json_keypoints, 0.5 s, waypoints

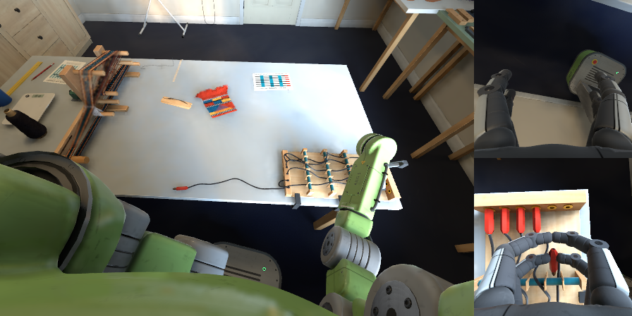R 509 -421 791, 9 -47 -88, -98 -18 -1, 0, tips 19 -7 131, 18 5 132, -18 12 130, -18 -12 131. L 94 498 821, 0 0 -100, 37 -93 0, 126, tips 18 74 147, 18 -74 147, -18 -74 147, -18 74 147. Base. Camera 97 16 1474, 50 12 -86, 23 -97 0
{"right": {"points": [498.8, -364.2, 896.1, 519.3, -418.9, 790.8, 499.6, -422.4, 790.7], "thumb": [18.7, -6.6, 131.5], "index": [18.4, 4.7, 132.4], "middle": [-18.4, 12.2, 130.4], "ring": [-18.4, -12.1, 130.5]}, "left": {"points": [94.6, 498.6, 940.8, 121.6, 430.6, 820.9, 67.3, 566.2, 820.7], "thumb": [18.4, 74.0, 146.6], "index": [18.4, -74.1, 146.5], "middle": [-18.4, -74.1, 146.5], "ring": [-18.4, 74.1, 146.5]}, "base": [0.0, 0.0, 0.000]}

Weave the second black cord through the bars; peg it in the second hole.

{"right": {"points": [506.4, -418.1, 917.6, 518.9, -431.9, 798.7, 499.8, -426.2, 797.7], "thumb": [18.7, -4.9, 129.1], "index": [18.4, -0.4, 129.1], "middle": [-18.4, 9.1, 128.5], "ring": [-18.4, -9.1, 128.6]}, "left": {"points": [94.7, 498.4, 940.9, 121.7, 430.3, 821.1, 67.5, 566.0, 820.8]}, "base": [0.1, 0.1, 0.000]}
